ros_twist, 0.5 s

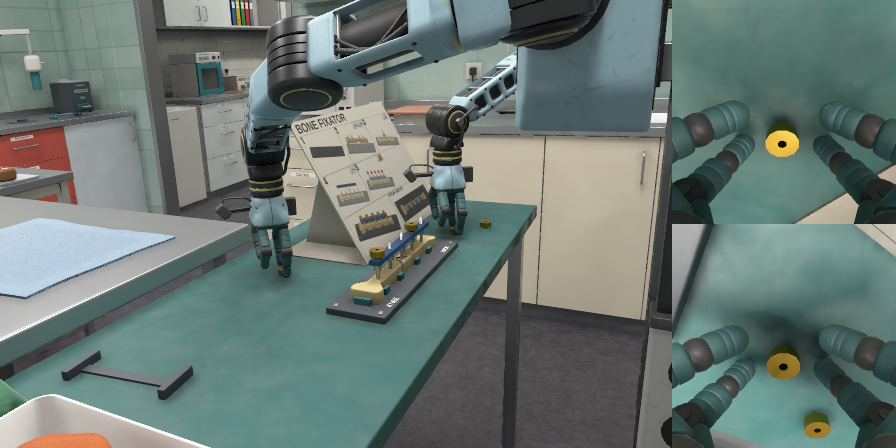R 331 -293 872, 0 0 -100, 53 -85 0, 37, tips 19 -26 111, 19 26 111, -19 29 131, -19 -29 131. L 548 47 872, 0 0 -100, 69 -72 0, 36, tips 19 26 110, 19 -26 110, -19 -29 131, -19 29 131. Base. Camera -36 846 1239, 47 -84 -29, -88 -48 -5

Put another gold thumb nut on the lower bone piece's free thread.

right_twist: {linear: {x: 0.001, y: 0.001, z: -0.005}, angular: {x: 0.01, y: 0.00, z: -0.01}}
right_gripper: {position: 0.037}
right_thumb: {thumb_x: 0.000, thumb_y: 0.000, thumb_z: 0.000}
right_index: {index_x: 0.000, index_y: 0.000, index_z: 0.000}
right_middle: {middle_x: 0.000, middle_y: 0.000, middle_z: 0.000}
right_ring: {ring_x: 0.000, ring_y: 0.000, ring_z: 0.000}
left_twist: {linear: {x: -0.001, y: -0.001, z: -0.005}, angular: {x: 0.00, y: 0.00, z: 0.00}}
left_gripper: {position: 0.036}
left_thumb: {thumb_x: 0.000, thumb_y: 0.000, thumb_z: 0.000}
left_index: {index_x: 0.000, index_y: 0.000, index_z: 0.000}
left_middle: {middle_x: 0.000, middle_y: 0.000, middle_z: 0.000}
left_ring: {ring_x: 0.000, ring_y: 0.000, ring_z: 0.000}
cmd_vel: {linear: {x: 0.000, y: 0.000}, angular: {z: 0.000}}
